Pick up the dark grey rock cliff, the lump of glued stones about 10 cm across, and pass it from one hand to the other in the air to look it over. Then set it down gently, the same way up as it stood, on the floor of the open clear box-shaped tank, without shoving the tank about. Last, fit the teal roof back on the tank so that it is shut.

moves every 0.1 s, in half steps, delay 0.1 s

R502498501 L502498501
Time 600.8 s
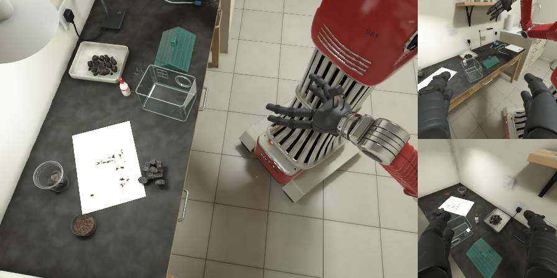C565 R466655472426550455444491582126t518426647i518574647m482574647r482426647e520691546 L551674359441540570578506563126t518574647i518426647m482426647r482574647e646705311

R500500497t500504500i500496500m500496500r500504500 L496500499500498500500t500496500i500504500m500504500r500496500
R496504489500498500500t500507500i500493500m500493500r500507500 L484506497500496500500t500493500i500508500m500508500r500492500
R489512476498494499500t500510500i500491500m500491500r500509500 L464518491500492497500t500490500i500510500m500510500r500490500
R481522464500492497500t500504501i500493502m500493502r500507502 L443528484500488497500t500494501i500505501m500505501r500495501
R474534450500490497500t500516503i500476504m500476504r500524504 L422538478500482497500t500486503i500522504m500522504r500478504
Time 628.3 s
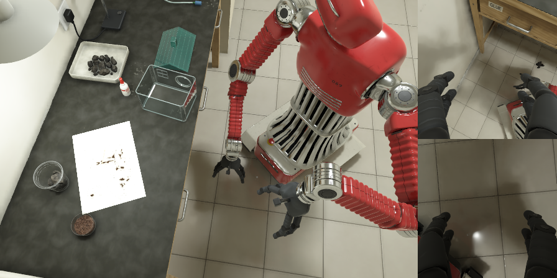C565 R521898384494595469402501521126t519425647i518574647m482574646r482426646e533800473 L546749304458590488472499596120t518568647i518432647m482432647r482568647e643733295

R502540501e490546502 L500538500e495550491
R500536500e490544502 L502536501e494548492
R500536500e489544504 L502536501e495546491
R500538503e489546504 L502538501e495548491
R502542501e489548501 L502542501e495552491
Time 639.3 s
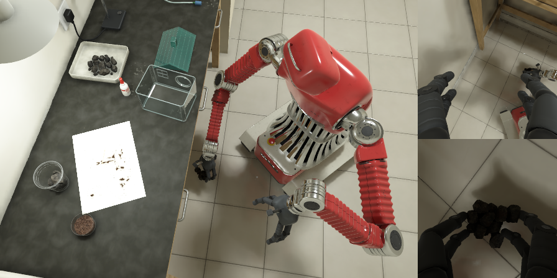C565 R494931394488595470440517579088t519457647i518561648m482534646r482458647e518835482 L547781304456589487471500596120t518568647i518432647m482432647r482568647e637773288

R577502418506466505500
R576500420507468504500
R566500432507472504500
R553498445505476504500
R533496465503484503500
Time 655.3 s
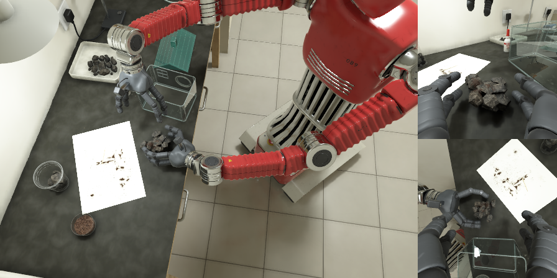C565 R446720377503593463407516533124t519430646i518570647m482570646r482430646e496691457 L454754366422530555560512579096t518556647i518444647m482444646r482556646e581733349

Lt500497500i500502500m500502500r500497500
Lt500493500i500505500m500506500r500494500
Lt500491500i500509500m500509500r500491500
Lt500490500i500510500m500510500r500489500
Li500511500m500511500r500489500
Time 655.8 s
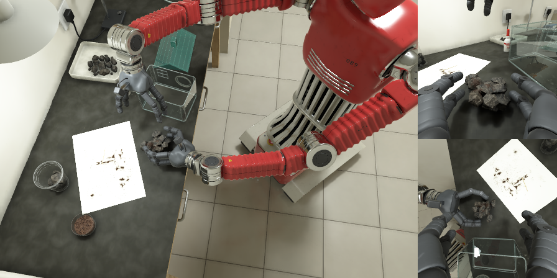C565 R446720377503593463407516533124t519430646i518570647m482570646r482430646e496691457 L454754366422530555560512579078t518547647i518452647m482452646r482547646e581733349

Lt500495500i500511500m500511500r500488500
Lt500496500i500512500m500512500r500488500
Lt500495500i500505500m500505500r500500501
Lt500493500i500505500m500499500r500501500
Lt500495500i500504500m500499500r500501500
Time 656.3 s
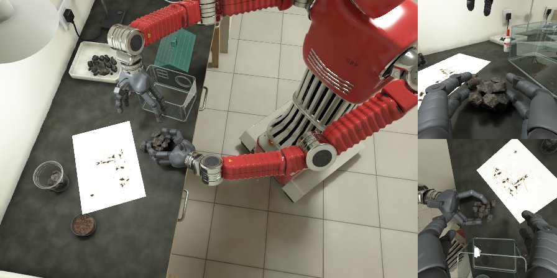C565 R446720377503593463407516533124t519430646i518570647m482570646r482430646e496691457 L454754366422530555560512579057t518538647i518465647m482460647r482541647e581733349

Lt500495500
Lt500499500m500504500r500496500
Lt500494499i500509498m500511499r500489499
Lt500489497i500516496m500520497r500481497
Lt500487496i500519494m500524495r500477495
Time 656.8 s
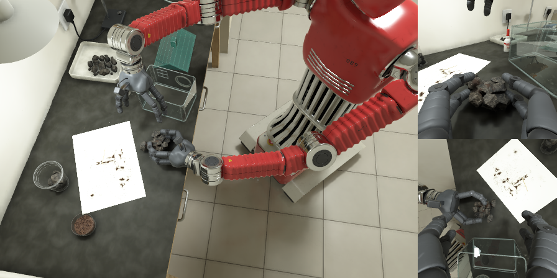C565 R446720377503593463407516533124t519430646i518570647m482570646r482430646e496691457 L454754366422530555560512579037t518529646i518475645m482461647r482539646e581733349

Lt500491498i500513496
Lt500508503i500486504m500508500r500492501
Lm500509500r500491501
Lt500509502m500510500r500489500
Lm500512499r500488499
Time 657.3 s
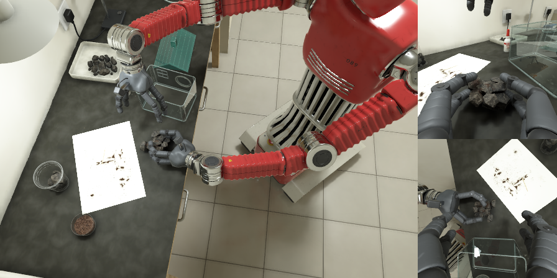C565 R446720377503593463407516533124t519430646i518570647m482570646r482430646e496691457 L454754366422530555560512579043t518531647i518471646m482461647r482539647e581733349

Li500498500m500514499r500487499
Lt500498500i500502500m500504499r500496499
Lt500495500i500505500m500501499r500499499
Lt500495500i500505500m500500499
Lt500495500i500505500r500499500
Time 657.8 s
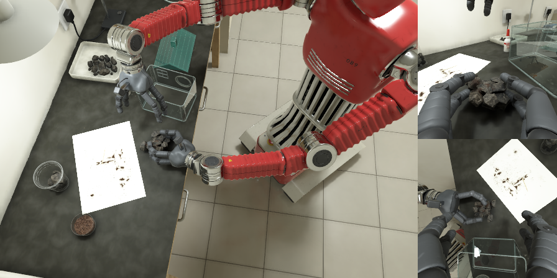C565 R446720377503593463407516533124t519430646i518570647m482570646r482430646e496691457 L454754366422530555560512579040t518528647i518472647m482460647r482540646e581733349

Lt500498499i500505498m500507499r500493499
Lt500493498i500511496m500515498r500485498
Lt500489496i500518494m500523496r500477496
Lt500489496i500516494m500524495r500476495
Lt500494498i500509497
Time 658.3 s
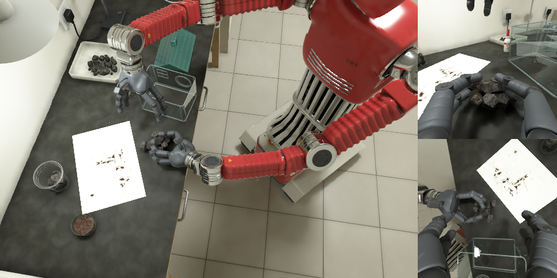C565 R446720377503593463407516533124t519430646i518570647m482570646r482430646e496691457 L454754366422530555560512579010t518516643i518490641m482461646r482538646e581733349

hold
Li500500501
hold
hold
hold
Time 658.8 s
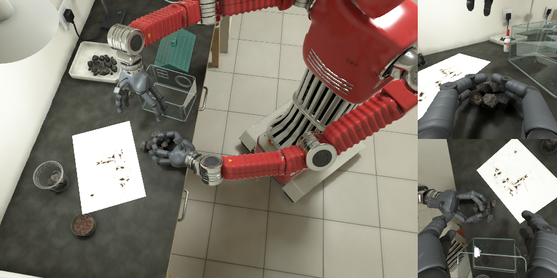C565 R446720377503593463407516533124t519430646i518570647m482570646r482430646e496691457 L454754366422530555560513579006t518514642i518492641m482461646r482538646e581733349

hold
hold
hold
hold
hold
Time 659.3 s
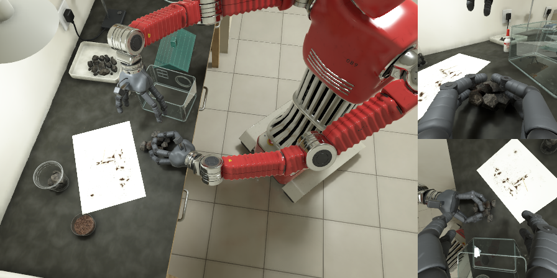C565 R446720377503593463407516533124t519430646i518570647m482570646r482430646e496691457 L454754366422530555560513579006t518514642i518492641m482461646r482538646e581733349

hold
hold
hold
hold
hold
